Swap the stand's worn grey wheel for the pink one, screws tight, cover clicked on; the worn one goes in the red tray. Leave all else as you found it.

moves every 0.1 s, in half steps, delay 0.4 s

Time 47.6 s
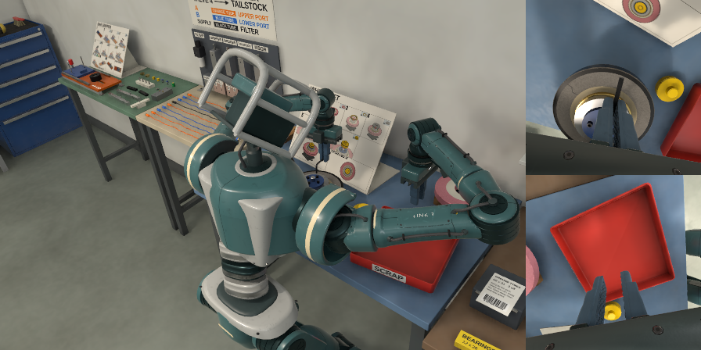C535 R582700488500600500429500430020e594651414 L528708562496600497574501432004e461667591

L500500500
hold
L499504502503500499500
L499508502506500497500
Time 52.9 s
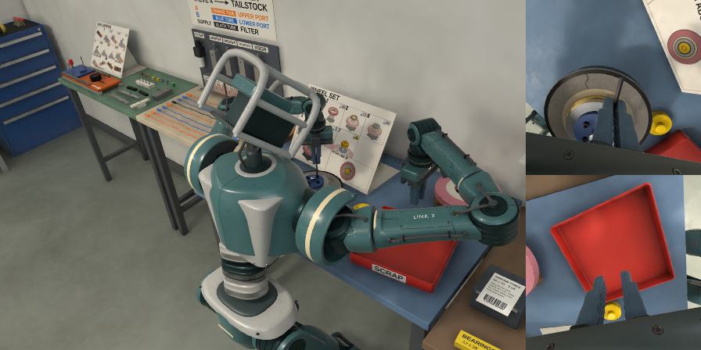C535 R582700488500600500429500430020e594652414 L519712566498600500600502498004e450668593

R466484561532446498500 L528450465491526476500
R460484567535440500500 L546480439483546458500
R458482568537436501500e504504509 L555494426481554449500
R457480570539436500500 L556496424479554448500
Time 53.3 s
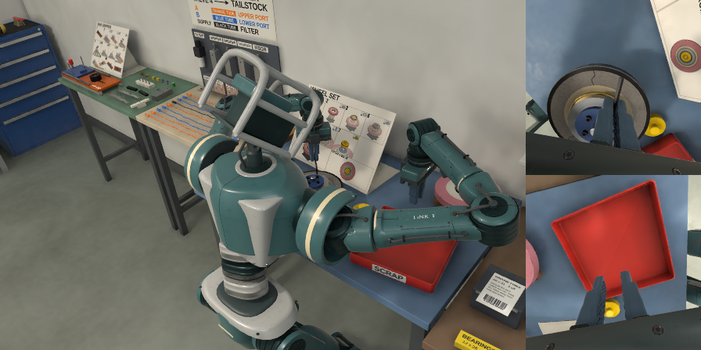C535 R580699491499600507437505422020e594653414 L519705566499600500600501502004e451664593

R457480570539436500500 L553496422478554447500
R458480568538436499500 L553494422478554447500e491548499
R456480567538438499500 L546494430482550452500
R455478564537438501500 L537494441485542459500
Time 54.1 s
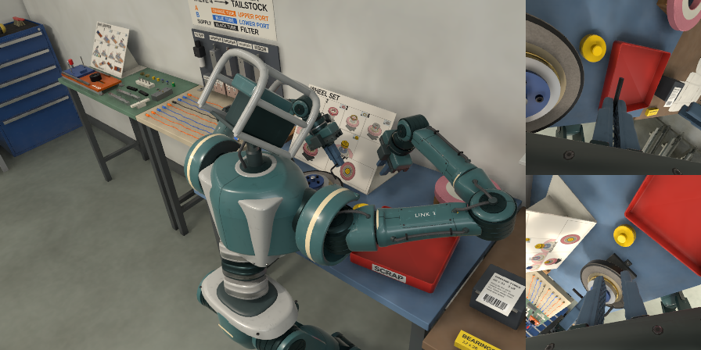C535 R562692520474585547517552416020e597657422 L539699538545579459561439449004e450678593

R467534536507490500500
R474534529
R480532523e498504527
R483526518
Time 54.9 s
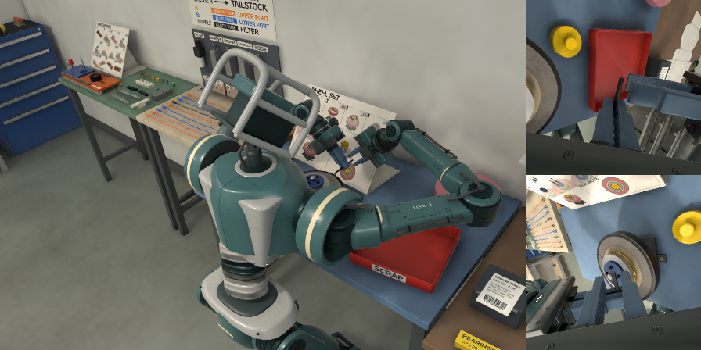C535 R546697540450571551550571450020e598665441 L541698533548572451548431446004e450682592

R502500501500500500480
hold
hold
hold
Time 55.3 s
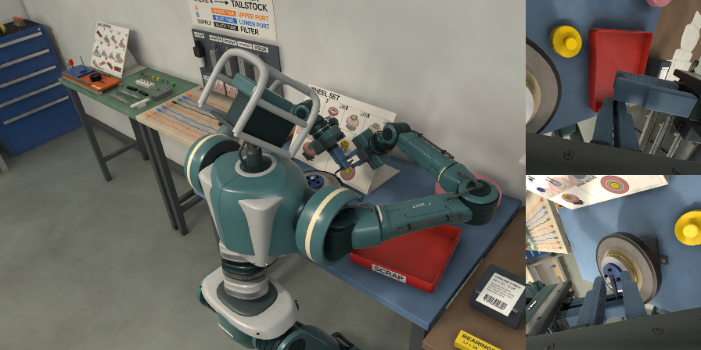C535 R545699541451571551549571450020e598666443 L541698533548572451548431446004e450682592

hold
hold
hold
hold
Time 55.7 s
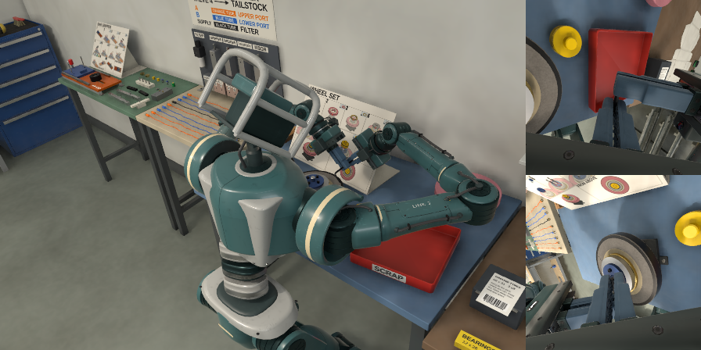C535 R545699541451570551549571450004e598666443 L541698533548572451548431446004e450682592

L500500500500502500540
L500500500500502500540
L498500499500500500540
L500500500500500500540
L500500500500500500538
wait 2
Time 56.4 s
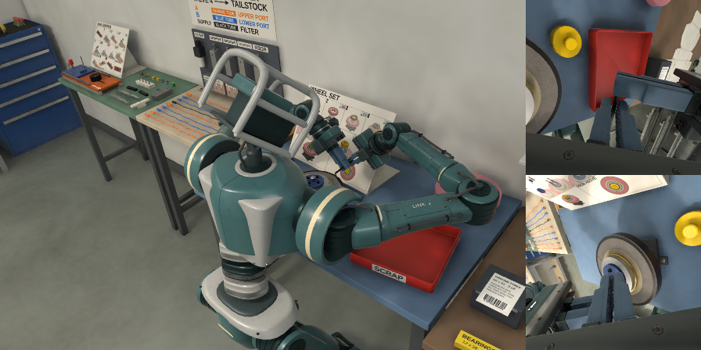C535 R545699541451571551549571450004e598666443 L541698533548572451548431446013e450682592

hold
hold
hold
hold
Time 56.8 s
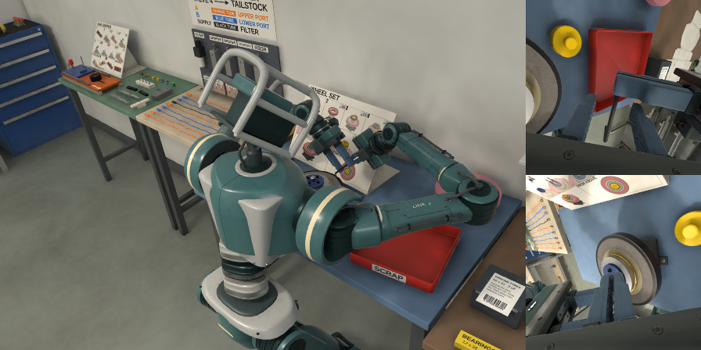C535 R545699541451571551549571450004e598666443 L541698533548572451548431446049e450682592

hold
L489486510
L473462526500502500500
L456458535511514502500
L440474534526536504500
R509502501496512500500 L436494530535554507500
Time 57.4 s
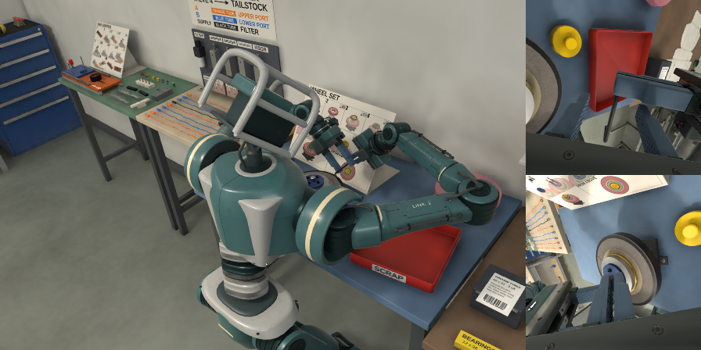C535 R545699541451571551549571450004e598666443 L541698533548572451548431446060e450682592

R527506505488536500500 L437508523542560508500
R543510507484556500500 L439514520546564509500
R551514504480568498500e496456495 L438516522546566509500
R554516504478572498500e493454508 L439516524545564510500
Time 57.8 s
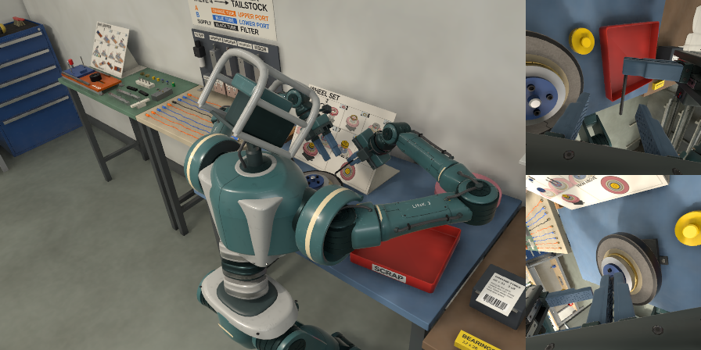C535 R545699541451571551549571449004e598666443 L530691541538579453538440430060e445677594

R555514502478574498500e492460518 L441516525545562510500e503464499
R557516501479574499500e491466527 L448522525542560508500e490456497
R556514500478574501500e489468535 L455536522535552507500e484462500
R554514499477574503500e487472541 L468552516525536505500e484486500
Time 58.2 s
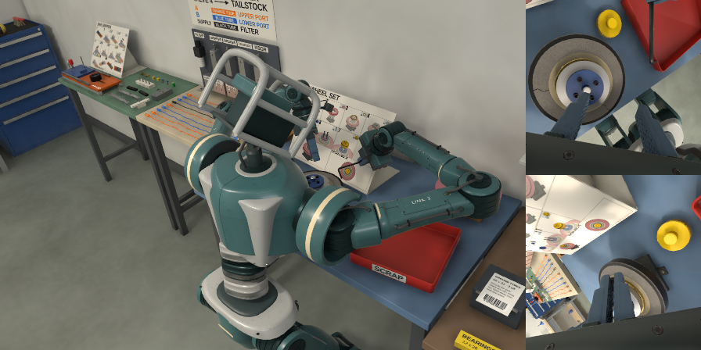C535 R556702542480579557516560422004e597657442 L515694546511596474494474404060e448671594

R552514498479574504500e486478543 L484562507512516503500
R551514496482576508500e486482540 L496552502
R549514496486576512500 L500526500
R546512497489574514500
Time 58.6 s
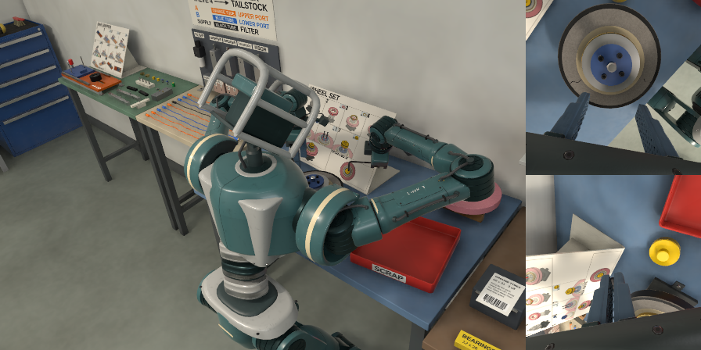C535 R568705542510588546468546417004e595650449 L505702551500600499458499409060e444665594

R544514496490572517500
R543514498493572519500
R540512498497572521500
R539512500497572521500e496510519
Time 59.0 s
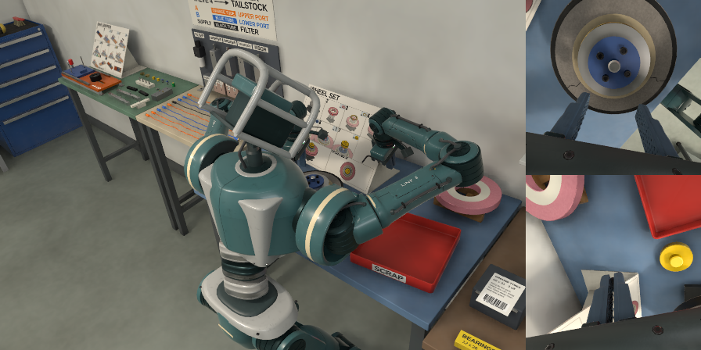C535 R580708542523594525424533444004e592648457 L505709551500600500457500410060e444668594

R539512500496572523500e495508520
R538516502497572521500e496514519
R540522503497572521500e498524515
R534548501498562520500e501534514
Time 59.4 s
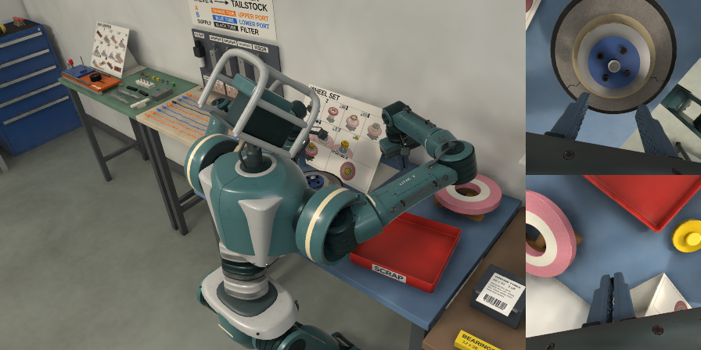C535 R589711541517598509402517494004e591651462 L505709551500600500457500410060e444668594

R524588503500542512500e504548514
R514610504500522504500e502554513
R505602503501508503500e499546509
R500570500e500532504
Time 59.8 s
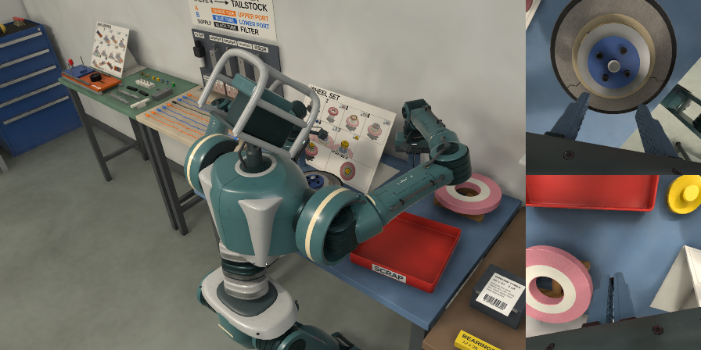C535 R597717541502600501411502545004e591656466 L505709551500600500457500410060e444668594

R500528500e500514500
R500504500e501506498
Re501504498
hold
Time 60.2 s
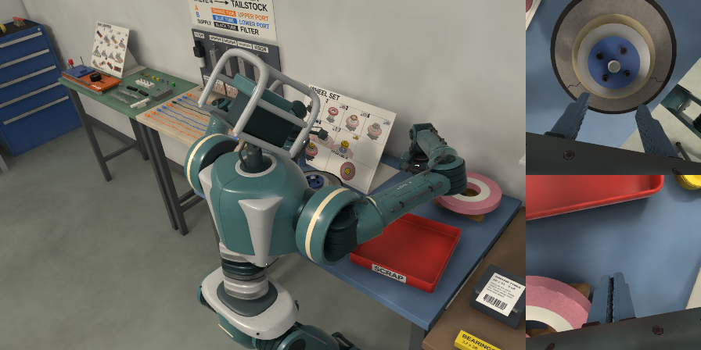C535 R599739541500600500416500554004e591666468 L505709551500600500457500410060e444668594

hold
R500522500 L500516500500500500495
R502544501 L500532500
R502552501 L500538500
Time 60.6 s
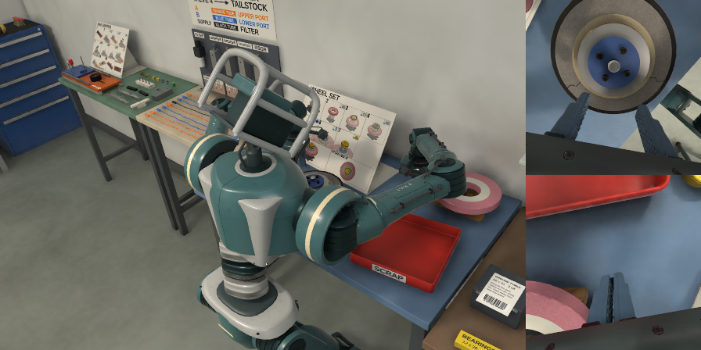C535 R599739541500600500416500554004e591667468 L505709551500600500457500410060e444667594

R502544501 L504536500500498500500
R499530502 L523522500
R500518500 L547506500
R500508500 L557500501
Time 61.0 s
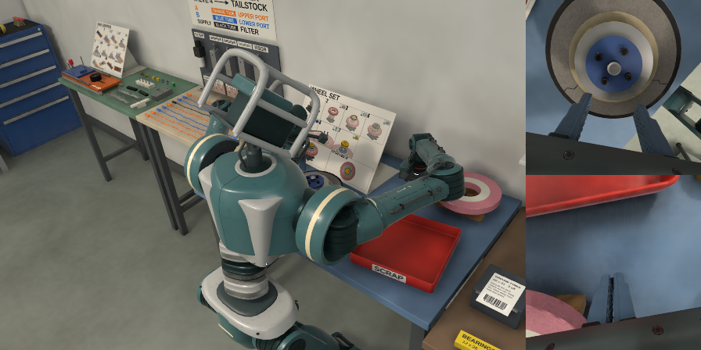C535 R599747541500600500416500554004e591671469 L505715551500600500457500410055e443670594

L557500501
R500502500 L551500507
L546500516
L560500520
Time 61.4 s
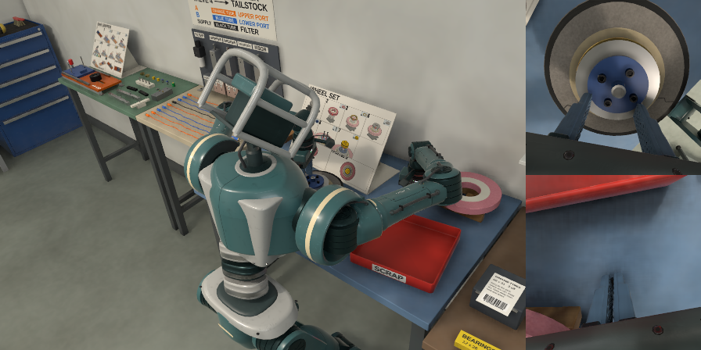C535 R599751541500600500416500554004e590674470 L511718551499600500458500409055e448672594

L554502504
L516498493
L468500483
L434502477
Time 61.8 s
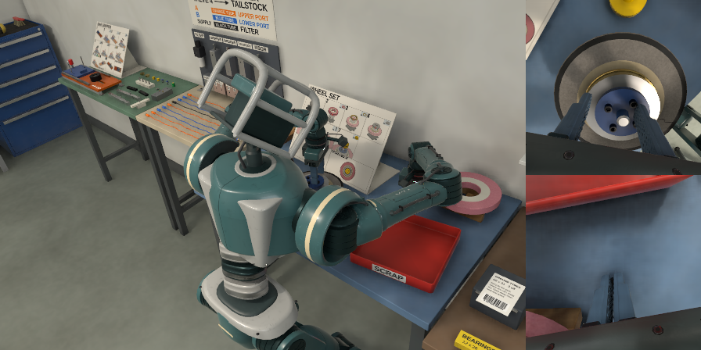C535 R599751541500600500416500554004e590674470 L521718551498600499457498410057e457672592

R501502503501500498500 L436498490e452492511
L452500495
R500502500 L454500487
L446500482
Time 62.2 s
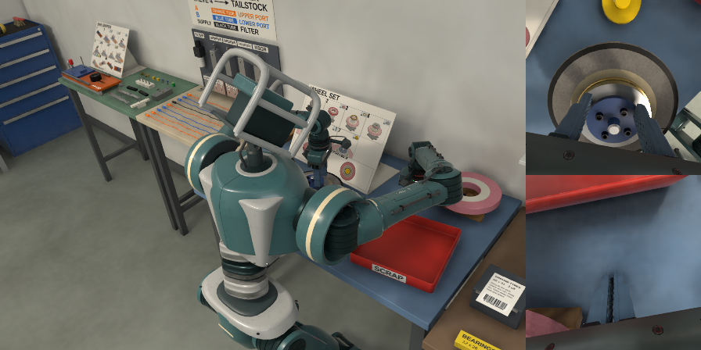C535 R599751541500600500416500554004e590674470 L518718547500600500458500409056e459673592

L447500499
L482502510
L532502521
L567498524
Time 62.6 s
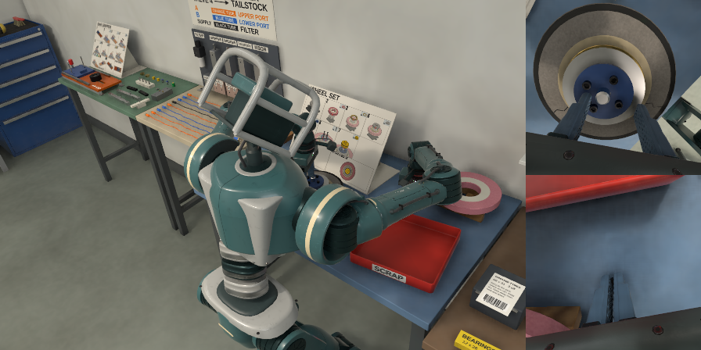C535 R599751542500600500416500554004e590674470 L510717547501600502458502409057e452672593

L563500512
L550500506
L545500515
L555500521
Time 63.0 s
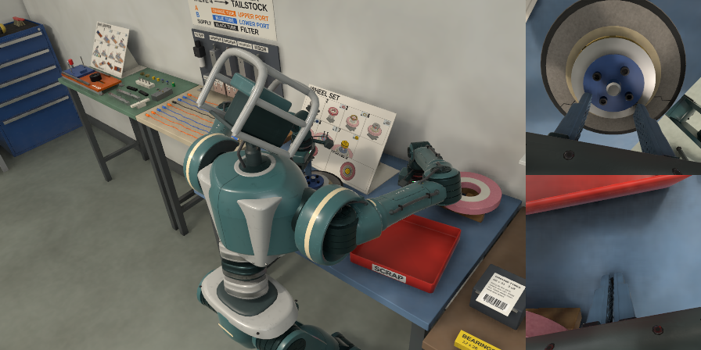C535 R599751541500600500416500554004e590674470 L511718551500600501458501409055e448672594

L554500504
L517498491
L469500482
L435502480
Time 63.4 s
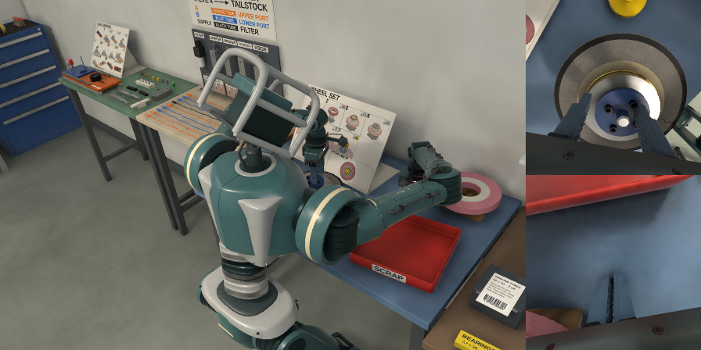C535 R599751541500600500416500554004e590674470 L521718551498600499457498410057e457672592

L438500491
L452500495
L454500487e472494504
L446500482e465496505
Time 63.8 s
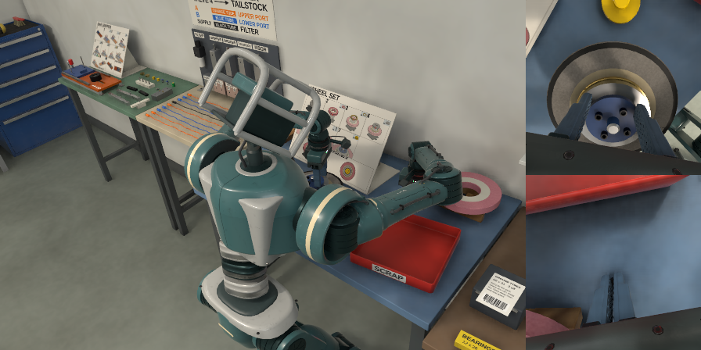C535 R599751541500600500416500554004e590673470 L520718547500600500458500409055e461673591

Re499496502 L447500499e455496506
L485500510
L534500520
L567500524
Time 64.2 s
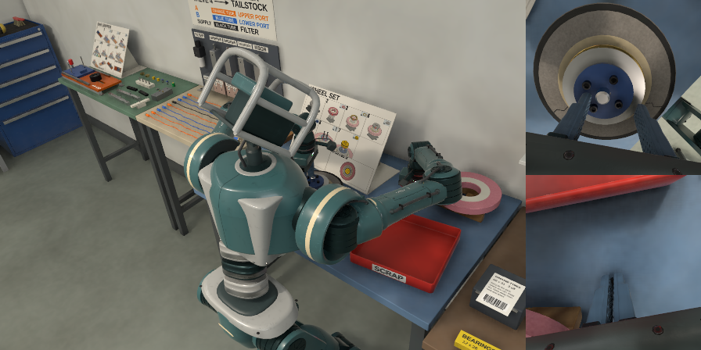C535 R599751541500600500416500554004e590673470 L510717547501600502458502409057e452672593

L561502511
L539500505
L521500512
hold
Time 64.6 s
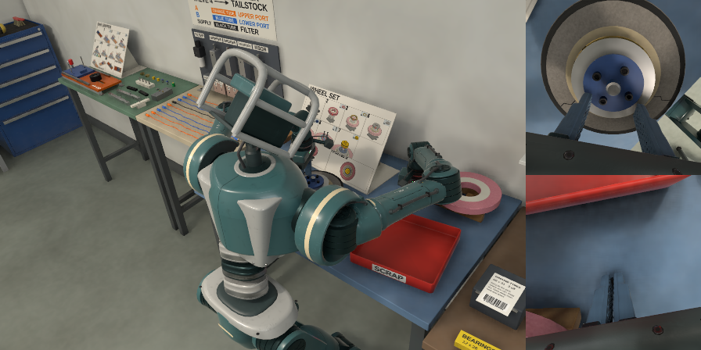C535 R598751541500600500416500554004e590673470 L513718551499600500458500409056e451672593

hold
hold
hold
hold
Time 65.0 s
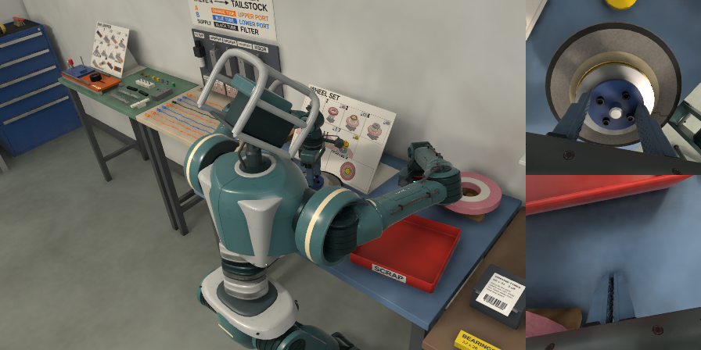C535 R599751541500600501416500554004e590673470 L517718549498600498458498409057e455672593

hold
R499500502500500500500
hold
hold
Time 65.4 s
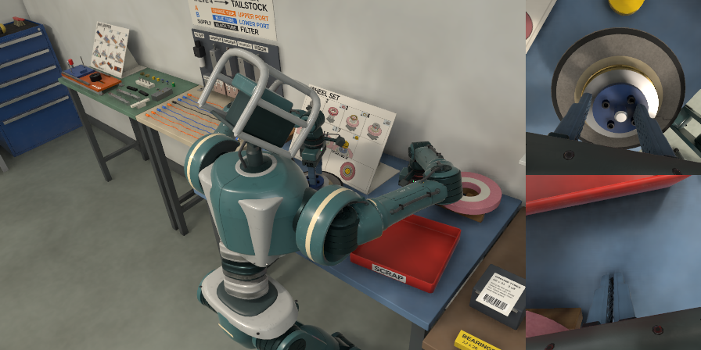C535 R599751541500600500416500554004e590673470 L518717551500600499459499409055e455672593

hold
R499500502500500500515 L507502504
R499500502500500500514 L520502505
L543500502
R501496498 L558500500
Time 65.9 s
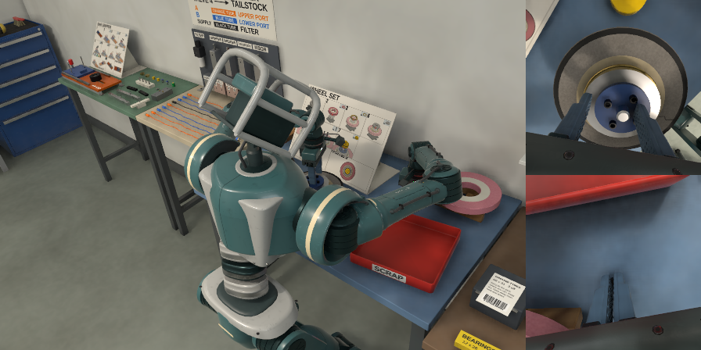C535 R599751541500600500416500554004e590673470 L518717551500600500459500409055e455672593

R503476499502500501500 L519500491
R502450504 L468500483
R497430498500496500500 L433502479
R494424490500492500500 L437498488
